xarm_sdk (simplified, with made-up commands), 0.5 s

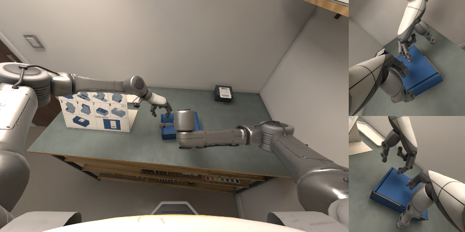R 530 -20 121, 0 0 -100, 100 0 0, 97, tips 9 -8 134, 24 107 136, 6 103 135, -11 44 71. L 611 77 128, 0 2 -100, -12 99 2, 51, tips 13 -17 134, 26 -85 135, 7 -84 135, -11 -43 71. Base. Head 0 50. Camera 134 1 701, 63 0 -77, 0 -100 0
right.set_servo_cartesian([530.4, -19.9, 121.1, -179.9, 0.0, 90.3])
right.set_gripper_position(792)
right.move_thumb(9.1, -7.7, 133.7)
right.move_index(23.8, 107.2, 136.4)
right.move_middle(6.3, 103.1, 135.5)
right.move_ring(-10.8, 43.6, 71.2)
left.set_servo_cartesian([611.2, 77.3, 127.5, 178.8, -0.1, -173.2])
left.set_gripper_position(420)
left.move_thumb(13.0, -17.0, 134.4)
left.move_index(25.5, -84.5, 135.4)
left.move_middle(6.8, -84.3, 135.2)
left.move_ring(-10.9, -43.4, 71.3)
base.move(0.0, 0.0, 0.0)
head.move(0.0, 50.4)

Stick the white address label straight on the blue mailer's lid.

right.set_servo_cartesian([538.1, -45.9, 123.4, -178.3, 0.0, 97.1])
right.set_gripper_position(733)
right.move_thumb(9.9, 0.0, 133.3)
right.move_index(25.9, 104.1, 134.9)
right.move_middle(6.5, 100.6, 134.9)
left.set_servo_cartesian([611.2, 77.7, 127.4, 178.8, -0.1, -173.2])
left.set_gripper_position(419)
left.move_thumb(13.4, -16.9, 134.5)
left.move_middle(6.9, -84.7, 135.2)
left.move_ring(-10.9, -43.4, 71.4)
